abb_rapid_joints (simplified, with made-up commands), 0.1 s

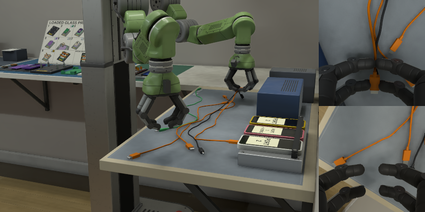R joints 54 18 5 88 122 146 28, 344 -563 923, 0 1 -100, 77 64 0, 19, tips 18 -17 131, 18 17 131, -18 18 130, -18 -18 131. L joints -27 -10 44 70 133 130 148, 436 14 895, 0 0 -100, -98 21 0, 0, tips 18 11 131, 18 -3 130, -18 -9 130, -18 18 129. Torso joints 810. Base. Camera 714 -1482 1251, -37 89 -26, 93 38 -2
T_ROB_R: MoveAbsJ [54.4,18.4,4.9,88.2,122.1,145.6,27.7], v10, fine, tool0;
T_ROB_R: g_MoveTo 18.6;
T_ROB_R: Set_thumb [18.4,-17.3,130.6];
T_ROB_R: Set_index [18.4,17.3,130.7];
T_ROB_R: Set_middle [-18.4,18.0,130.4];
T_ROB_R: Set_ring [-18.4,-17.8,130.6];
T_ROB_L: MoveAbsJ [-27.2,-10.0,43.8,69.5,132.9,130.1,148.1], v10, fine, tool0;
T_ROB_L: g_MoveTo 0.0;
T_ROB_L: Set_thumb [18.3,10.5,130.7];
T_ROB_L: Set_index [18.4,-3.1,129.8];
T_ROB_L: Set_middle [-18.4,-8.7,130.2];
T_ROB_L: Set_ring [-18.4,18.2,128.5];
Set_torso [810.4];
Set_base [0.0,0.0,0.0];

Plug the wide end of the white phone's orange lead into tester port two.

T_ROB_R: MoveAbsJ [54.3,18.4,4.9,88.2,122.1,145.5,27.8], v10, fine, tool0;
T_ROB_R: g_MoveTo 19.0;
T_ROB_R: Set_thumb [18.4,-18.1,130.6];
T_ROB_R: Set_index [18.4,17.2,130.8];
T_ROB_R: Set_middle [-18.4,17.7,130.3];
T_ROB_R: Set_ring [-18.4,-18.0,130.2];
T_ROB_L: MoveAbsJ [-30.2,-7.9,44.5,66.1,133.9,128.8,133.6], v150, fine, tool0;
T_ROB_L: Set_thumb [18.4,-4.7,119.6];
T_ROB_L: Set_index [18.4,17.9,113.8];
T_ROB_L: Set_middle [-18.4,13.2,114.6];
T_ROB_L: Set_ring [-18.4,-1.7,117.5];
Set_base [0.2,0.0,0.0];
